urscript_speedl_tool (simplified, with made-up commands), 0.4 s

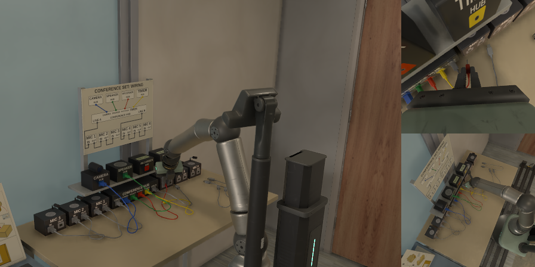R -124 743 1749, -16 87 47, 95 0 32, 10. Base. Camera 806, 1 28 96, 100 -4 0

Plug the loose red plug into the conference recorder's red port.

speedl(in_tool([0.019, -0.072, -0.121, 0.36, 0.00, -0.60]), a=5)
rq_move(255)
set_base([0.000, 0.000, 0.000])
